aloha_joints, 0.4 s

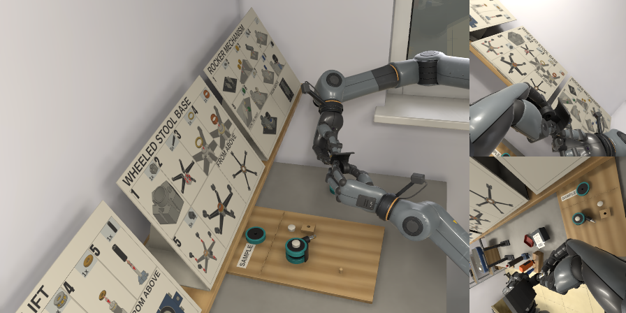R joints 44 67 -42 85 -50 67 -102, 570 -117 1163, -20 98 0, 38 8 -92, 0, tips 17 38 124, 25 59 125, 6 51 121, -13 42 59. L joints 12 20 -35 120 1 -20 103, 559 -45 1180, 24 -97 -1, -95 -23 -19, 8, tips 18 -34 123, 24 -58 125, 6 -57 124, -14 -43 57. Torso joints 725. Base. Camera 715 948 1956, 8 -81 -59, -99 -3 -10
[0.208, 0.353, -0.603, 2.087, 0.023, -0.356, 1.804, 0.08, 0.018, -0.034, 0.123, 0.024, -0.058, 0.125, 0.006, -0.057, 0.124, -0.014, -0.043, 0.057, 0.769, 1.161, -0.729, 1.488, -0.868, 1.174, -1.772, 0.00, 0.017, 0.038, 0.124, 0.025, 0.059, 0.125, 0.006, 0.051, 0.121, -0.013, 0.042, 0.059, 0.725, 0.000, 0.000, 0.000]

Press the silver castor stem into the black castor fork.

[0.207, 0.354, -0.603, 2.087, 0.023, -0.356, 1.804, 0.00, 0.022, -0.064, 0.110, 0.022, -0.040, 0.117, 0.006, -0.041, 0.116, -0.013, -0.043, 0.057, 0.777, 1.151, -0.735, 1.505, -0.881, 1.156, -1.750, 0.00, 0.020, 0.051, 0.120, 0.024, 0.046, 0.119, 0.006, 0.051, 0.121, -0.013, 0.041, 0.058, 0.725, 0.000, 0.000, 0.000]
